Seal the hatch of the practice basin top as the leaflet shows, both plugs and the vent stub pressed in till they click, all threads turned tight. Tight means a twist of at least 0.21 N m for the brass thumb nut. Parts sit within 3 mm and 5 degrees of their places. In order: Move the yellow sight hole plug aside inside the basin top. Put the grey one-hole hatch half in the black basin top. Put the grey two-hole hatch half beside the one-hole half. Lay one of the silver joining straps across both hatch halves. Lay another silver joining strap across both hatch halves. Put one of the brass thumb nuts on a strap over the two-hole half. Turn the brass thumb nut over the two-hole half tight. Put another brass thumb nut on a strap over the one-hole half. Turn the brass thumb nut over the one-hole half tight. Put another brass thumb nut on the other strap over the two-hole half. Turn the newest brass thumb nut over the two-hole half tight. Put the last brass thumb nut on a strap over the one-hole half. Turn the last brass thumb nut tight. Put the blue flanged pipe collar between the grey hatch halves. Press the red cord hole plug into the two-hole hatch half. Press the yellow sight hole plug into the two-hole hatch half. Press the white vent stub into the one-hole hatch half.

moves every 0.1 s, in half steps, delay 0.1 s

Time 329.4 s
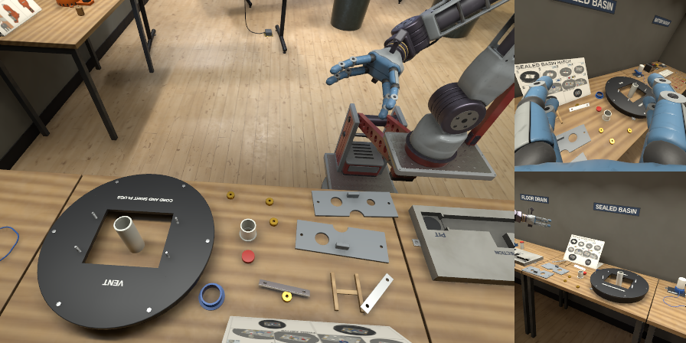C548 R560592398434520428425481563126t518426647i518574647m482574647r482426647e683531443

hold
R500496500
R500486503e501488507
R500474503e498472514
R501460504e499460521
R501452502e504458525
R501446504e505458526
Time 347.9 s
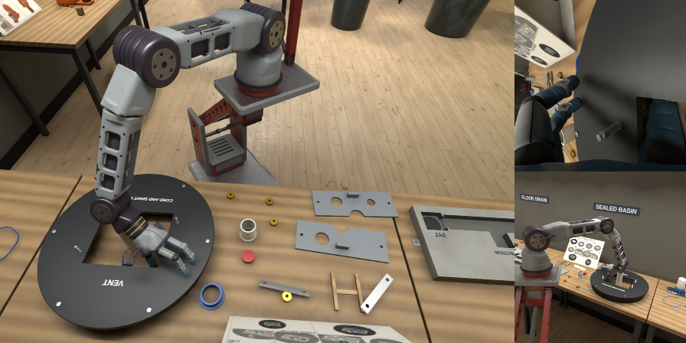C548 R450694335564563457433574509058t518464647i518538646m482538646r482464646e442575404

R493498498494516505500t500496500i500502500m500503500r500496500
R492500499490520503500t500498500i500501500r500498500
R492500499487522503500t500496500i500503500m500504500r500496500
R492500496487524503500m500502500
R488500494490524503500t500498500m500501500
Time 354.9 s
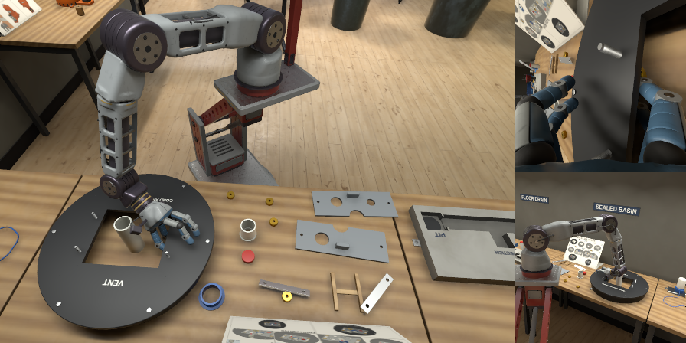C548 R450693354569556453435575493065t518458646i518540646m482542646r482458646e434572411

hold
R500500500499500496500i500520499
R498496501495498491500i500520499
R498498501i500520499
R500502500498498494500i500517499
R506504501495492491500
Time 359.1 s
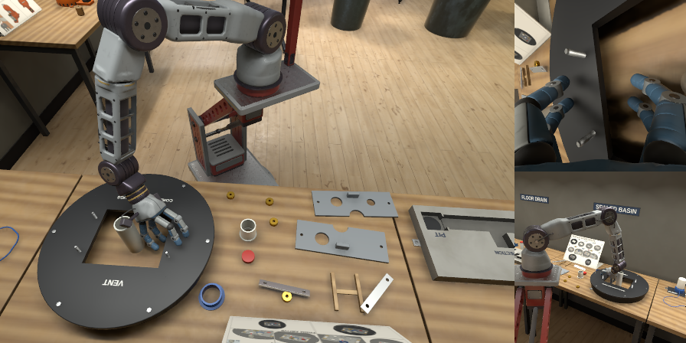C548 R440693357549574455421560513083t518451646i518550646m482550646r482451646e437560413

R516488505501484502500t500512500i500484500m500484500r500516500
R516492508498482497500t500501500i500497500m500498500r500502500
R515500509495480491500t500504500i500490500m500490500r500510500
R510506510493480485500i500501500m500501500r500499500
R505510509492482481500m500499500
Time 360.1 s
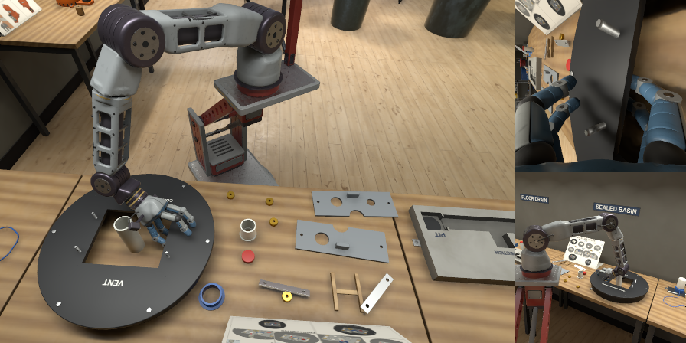C548 R447693361575557467437577489060t518462647i518538646m482538647r482462647e432574413

R514504502506500475500t500501500i500498500m500499500r500501500
R514506499508502478500t500503501i500499501m500500501r500501501
R513508497510504480500t500509499i500488498m500488498r500512498
R514508499511506481500t500518496i500474493m500473493r500527493
R514504499512506483500t500501500i500500501m500500501r500500501
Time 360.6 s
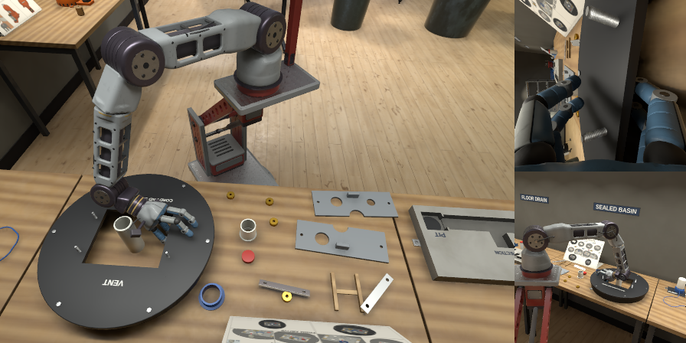C548 R451694361585543469453588495042t518470646i518528645m482528646r482472646e430584412

R510502500507504489500i500508502m500508502r500492502
Rt500491502r500488503
hold
Rr500498500
R502500499502500499500
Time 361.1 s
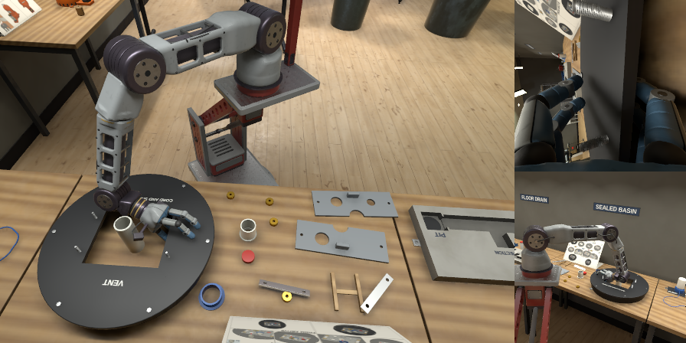C548 R453694361587539469459591500047t518468646i518531646m482531646r482467647e430586412

R505500496502500493500r500501500
R509500495503502488500
R513502495506502485500
R512500493506502485500
R514500492505502484500
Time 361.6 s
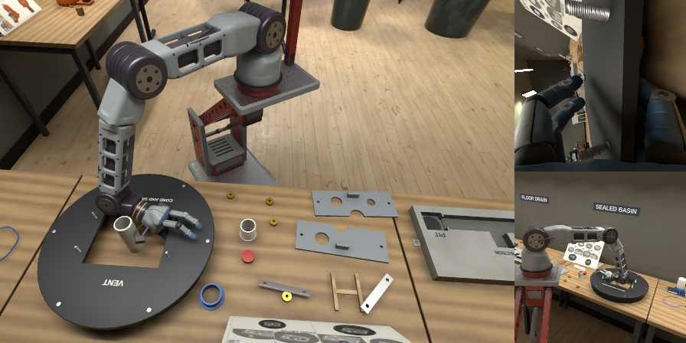C548 R455694359590532469468595503047t518468646i518531646m482531646r482468647e431591411

R512500493505502484500
R508500491504504489500
R504500492502504496500
R502500493500504500500
hold
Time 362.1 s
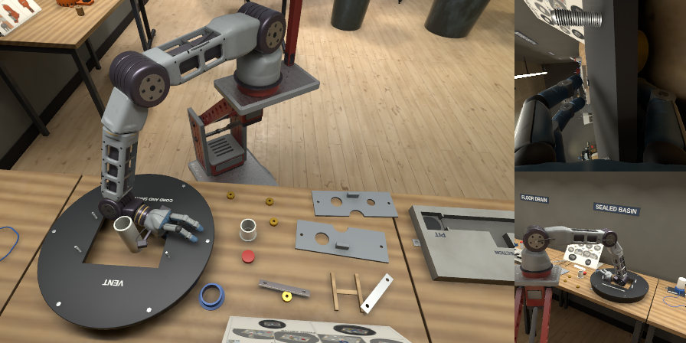C548 R457694358591525467476597506047t518468646i518531646m482531646r482468647e431595410

R499500498500502503500
R495500497499504506500
R492500496498506507500
R490500497498506507500
R490500497499506506500
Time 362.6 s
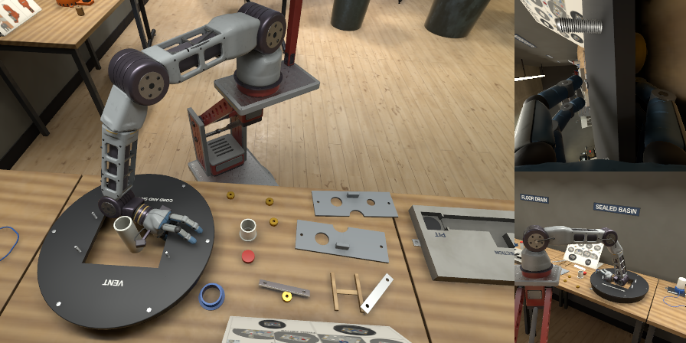C548 R455694357589528464473596506047t518468646i518531646m482531646r482468647e431593411

R491500495502506503500
R489500493502508503500
R489500493502508506500
R491500495501506507500
R494500495501506507500
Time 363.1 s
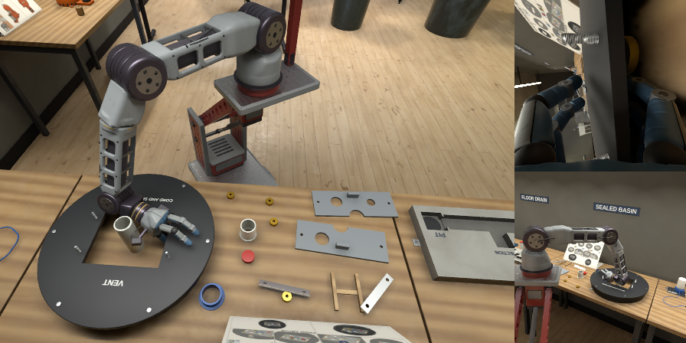C548 R453694355586532459469595509047t518468646i518531646m482531646r482468647e430590412

R494500495502506509500
R492500493503506510500
R494500492501506512500
R495500494501506512500
R498500497
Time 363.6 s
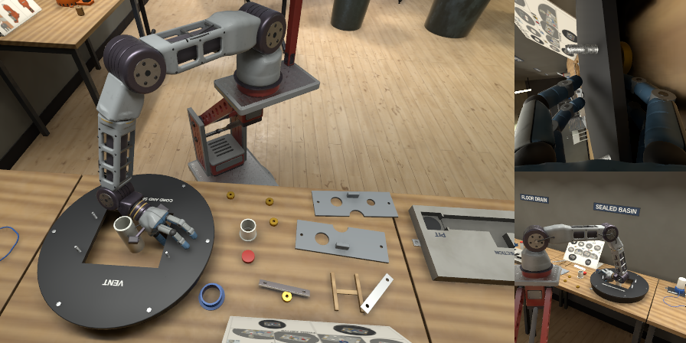C548 R451695354580540455462591513047t518468646i518531646m482531646r482468647e431584412

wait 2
R500500500
hold
R504500502498498497500
R508500507497496492500
R512500509496494488500
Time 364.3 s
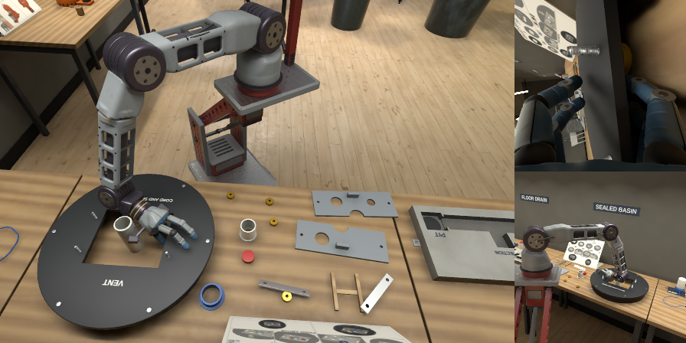C548 R452695354581538456462592511047t518468646i518531646m482531646r482468647e431585412

R511498507496492488500
R514500505496492488500
R514500502497492490500
R513500500497492490500
R513502500498494491500
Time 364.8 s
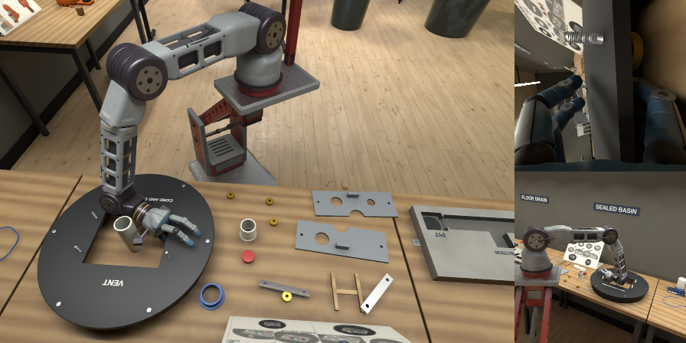C548 R455694355587529460471596506047t518468646i518531646m482531646r482468647e431591411

R509502495498498494500
R505500491499502498500
hold
R502500496500502500500
R498500497501504502500m500502500
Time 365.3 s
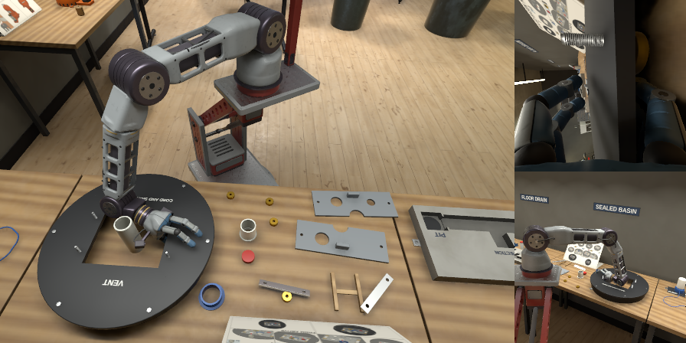C548 R456694354588526460474596505047t518468646i518531646m482530646r482468647e431593410

R492500496501506504500
R489500496501508504500
R489500496501508504500m500503500
R489500496502508503500
R488498494504510505500m500503501
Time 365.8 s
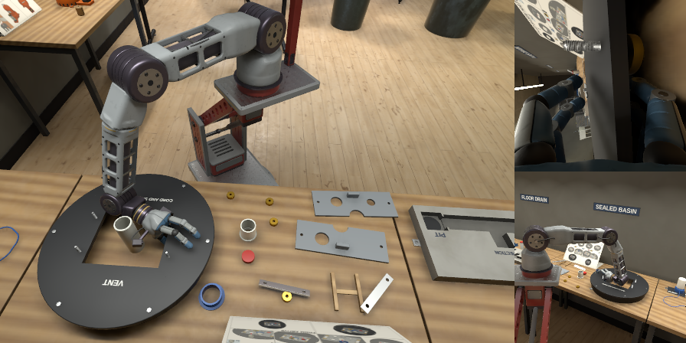C548 R454694353585529455472596508047t518468646i518531646m482531646r482468647e430591411

R488500494502508509500m500503501
R491500495501506514500
R492502493501506514500m500500499
R494500492501506514500m500501500
R493502491503506513500
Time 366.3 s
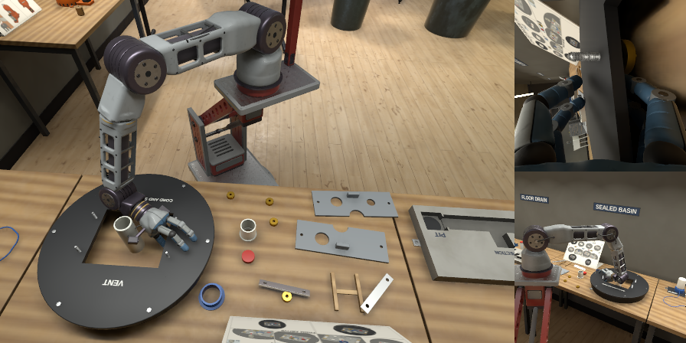C548 R451695351578538450463592511047t518468646i518531646m482531646r482468647e431585411

R493500491503506513500m500501500
R495500494502506509500
Rm500499500
R500500500
hold
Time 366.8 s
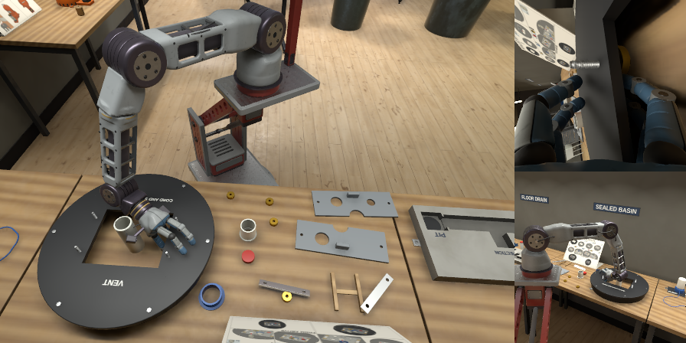C548 R450695350574543448457589514047t518468646i518531646m482531647r482468647e432581411

R501500502
R505500503498496494500
R508500507494494489500
R509500508495492487500
R512500509495492487500
R512500506496492488500
R512502503496492488500
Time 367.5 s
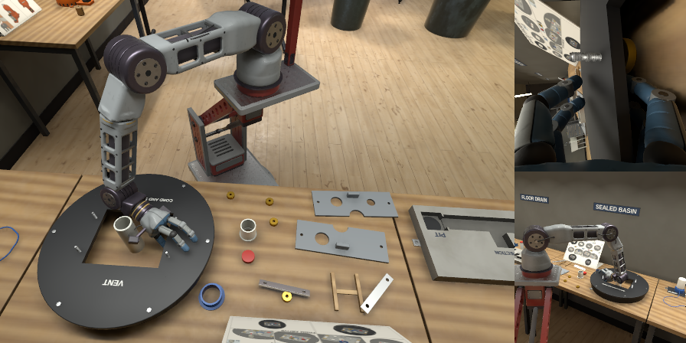C548 R452694352580534451465593508047t518468646i518531646m482531647r482468647e431587411

R513502500496490488500m500501500
R513502500497492490500
R509500495498498494500
R504500492498502497500
Rm500503500
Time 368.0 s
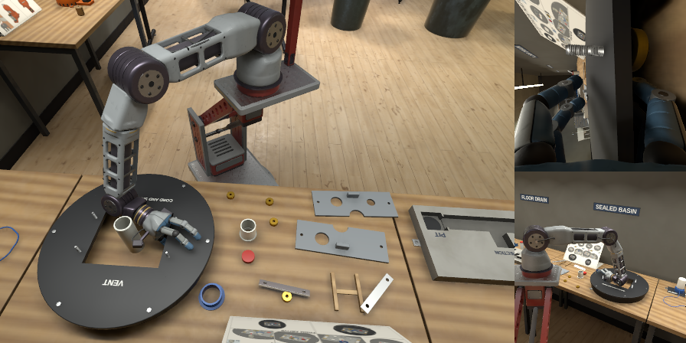C548 R455694352585527454472596504047t518468646i518531646m482530647r482468647e431592410

R502500496500502500500
R498500497501504502500m500504500
R492500496501508502500
R488500494504510502500
R488500494505510503500m500505500
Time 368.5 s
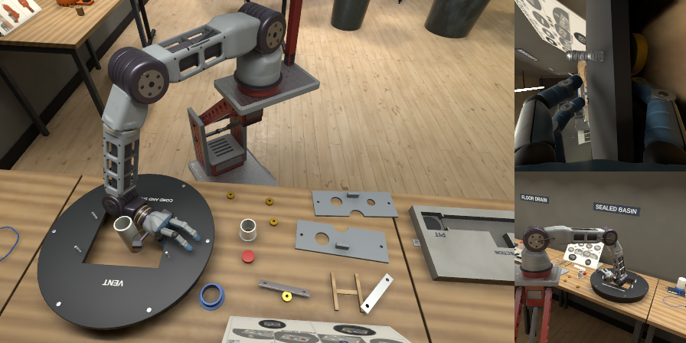C548 R454694351583527451472596505047t518468646i518531646m482530646r482468647e431591411

R488500494504510505500
R489500496502510506500
R491502495503508510500
R492502493501506514500m500504501
R491502492502506516500
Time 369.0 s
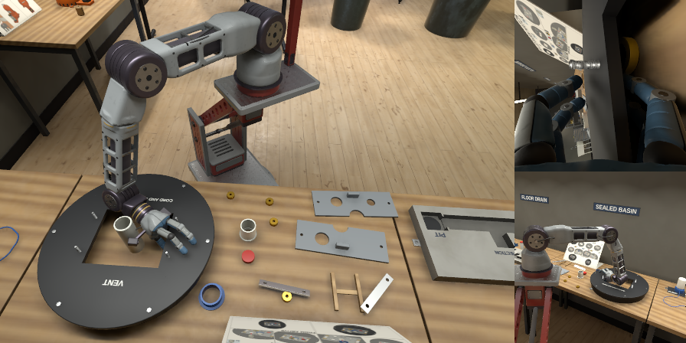C548 R451694349577533446467594511047t518468646i518531646m482531646r482468647e431586411

R492502493503506513500
R493500491504508512500
R493500491505508509500
R495500494502506506500
hold
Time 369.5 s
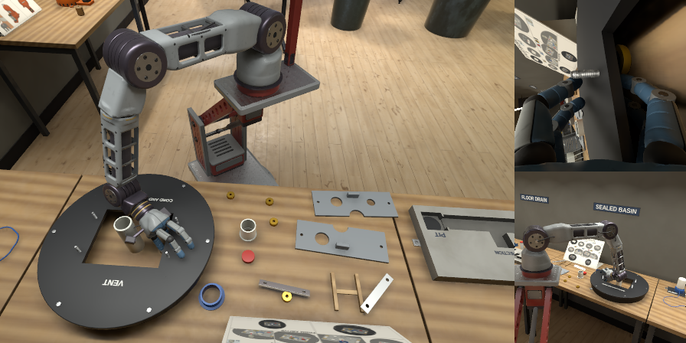C548 R449695347570543442459590517047t518468646i518531646m482533647r482468647e432581411

Rm500502500
hold
Rt500498500i500502500m500504500r500498500
R501498502496496508500t500496500i500504500m500505499r500496499
R501494502491492515500t500498500i500502500m500504499r500498499
R502490503488490520500t500496500i500505500m500508499r500496499
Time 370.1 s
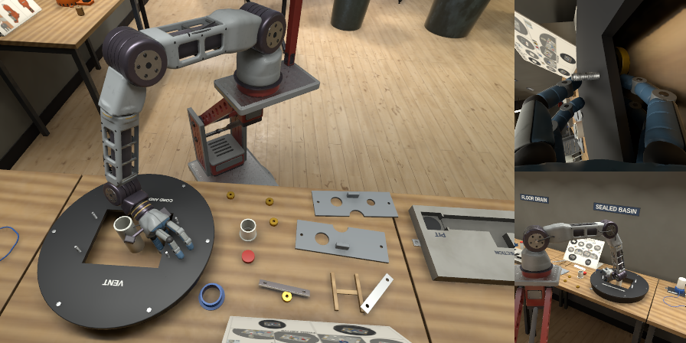C548 R449695347568545442455588515051t518466646i518533646m482535647r482466646e433579411

R501492504488488520500t500496500i500505500m500505500r500496500
R501492504486488518500m500502500
R502496503485488517500
R502498503484488515500m500498500
R503498500484488512500
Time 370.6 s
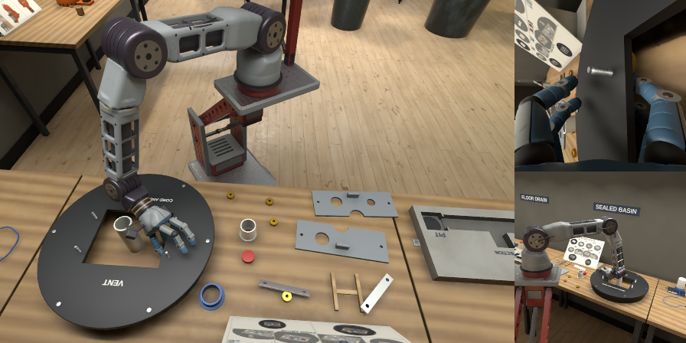C548 R449693348566549444440580499060t518462646i518538646m482540646r482462646e434575411

R505500496488490507500
R507500492490492503500
R508502491493494501500
R507502489494494499500
R509502488496496498500
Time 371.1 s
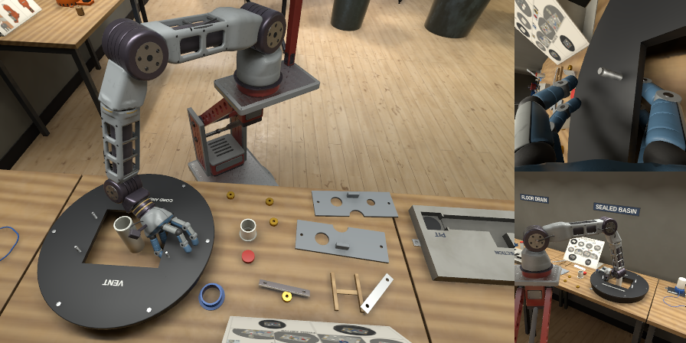C548 R451693346568547444437576487061t518462646i518538646m482538646r482462646e434577410

R506502488
R506502488
R506502488499500498500
hold
hold
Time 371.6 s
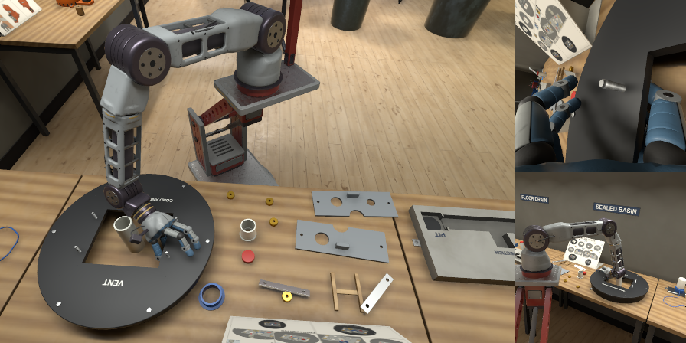C548 R452693343570545444438577485061t518462646i518538646m482539646r482462646e435579408

hold
R503502500498498501500
R507504502497494502500
Rm500500501
hold
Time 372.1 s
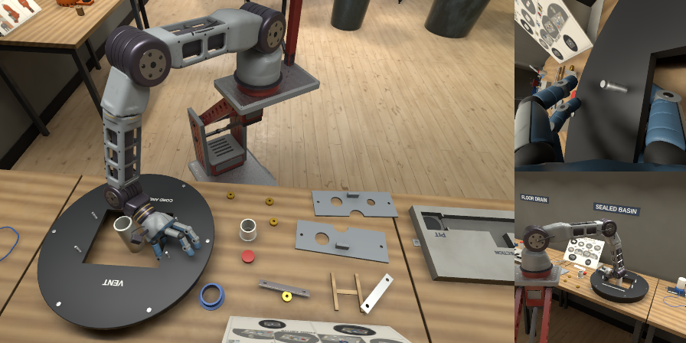C548 R452693344571545445438576482061t518462646i518538646m482539646r482462646e435579408

R503506498
R503508498
R503510498m500498500
R503512498502502499500
R502512493504506499500
